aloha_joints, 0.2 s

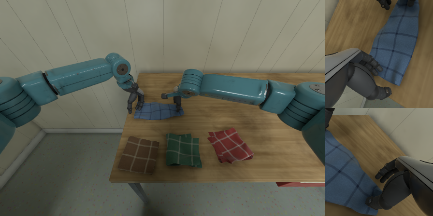R joints 100 24 -92 92 -130 73 -107, 632 -73 827, 0 0 -100, 100 3 0, 50, tips 15 14 124, 21 79 126, 4 79 125. L joints 102 26 -90 75 84 -77 20, 603 133 827, -36 21 -91, -79 45 42, 43, tips 15 -18 124, 21 -76 125, 4 -76 125. Torso joints 173. Base. Head 0 45. Camera 210 0 1227, 71 0 -71, 0 -100 0
[1.784, 0.449, -1.567, 1.311, 1.463, -1.341, 0.349, 0.45, 0.015, -0.018, 0.124, 0.021, -0.076, 0.125, 0.004, -0.076, 0.125, 1.742, 0.423, -1.604, 1.606, -2.269, 1.272, -1.869, 0.52, 0.015, 0.014, 0.124, 0.021, 0.079, 0.126, 0.004, 0.079, 0.125, 0.173, 0.000, 0.000, 0.000, 0.000, 0.784]

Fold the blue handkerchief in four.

[1.783, 0.448, -1.568, 1.309, 1.463, -1.341, 0.348, 0.46, 0.015, -0.019, 0.124, 0.022, -0.079, 0.126, 0.004, -0.076, 0.126, 1.760, 0.430, -1.594, 1.617, -2.249, 1.287, -1.878, 0.52, 0.015, 0.014, 0.124, 0.021, 0.079, 0.126, 0.004, 0.079, 0.125, 0.173, 0.000, 0.000, 0.000, -0.001, 0.785]
